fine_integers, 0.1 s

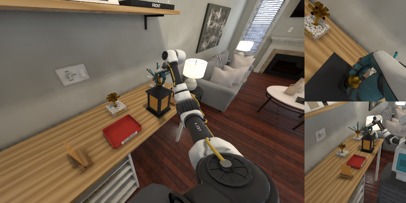R 564 -510 262, -1 0 -100, 98 22 -1, 22, tips 14 28 124, 24 65 126, 6 65 125, -10 42 56, -22 41 51. Base. Head -37 38. Camera 64 -59 625, 62 -47 -62, -61 -80 0
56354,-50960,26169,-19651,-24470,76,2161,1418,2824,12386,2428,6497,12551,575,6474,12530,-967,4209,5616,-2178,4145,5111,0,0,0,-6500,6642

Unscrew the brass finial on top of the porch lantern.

56453,-50850,26194,-15485,-27294,0,641,1564,4389,11938,2227,5643,12299,575,5698,12240,-1021,4270,5558,-2124,4074,5115,-10,-9,-1,-6498,6642
